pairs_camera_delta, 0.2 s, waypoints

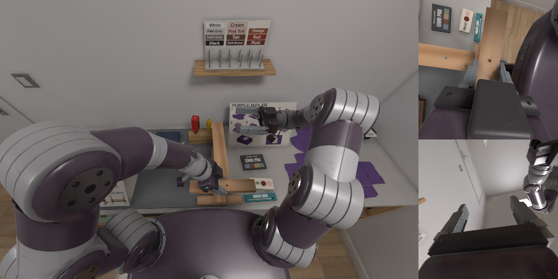R 115 -72 582, -100 0 -1, 0 76 -65, 94. L 47 167 587, 53 54 66, 2 77 -64, 44. Base. Head -1 53. Camera 923, 0 -60 -80

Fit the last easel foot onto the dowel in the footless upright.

R: position x=+4 y=+0 z=+1 rotation rx=+0.0 ry=-0.1 rz=+0.1 | L: position x=+3 y=+0 z=+0 rotation rx=+0.0 ry=-0.1 rz=+0.1 grip=-10
